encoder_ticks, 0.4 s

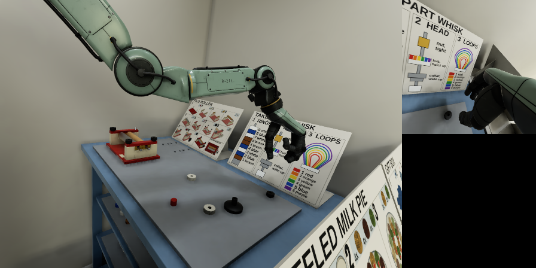R joints 20 37 64 -15 -67 25, 764 -281 169, 0 0 -100, 73 -68 0, 42, tips 20 26 148, 31 87 150, 9 87 150, -13 48 79. Torso joints 839. Base. Camera 123 -541 370, 68 69 -25, 73 -68 13
2276,2471,2771,1880,1288,2329,42,20,26,148,31,87,150,9,87,150,-13,48,79,839,0,0,2048

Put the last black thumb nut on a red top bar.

2275,2470,2774,1880,1286,2330,42,19,26,148,31,87,149,9,87,149,-13,48,79,795,0,0,2048
